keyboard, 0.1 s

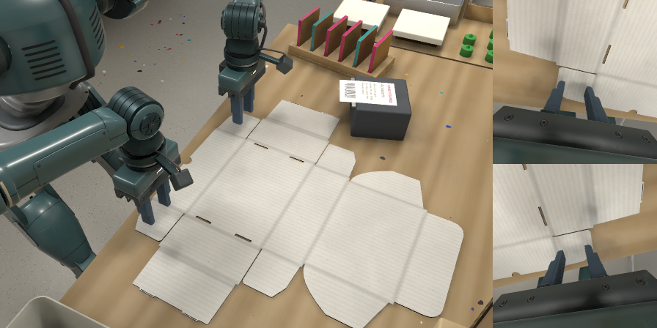R -158 620 504, -1 100 0, -48 0 -88, 36. L -10 621 765, 0 100 0, -48 0 -87, 36. Base. Camera 660, 0 71 70, 100 0 0

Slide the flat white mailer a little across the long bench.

-
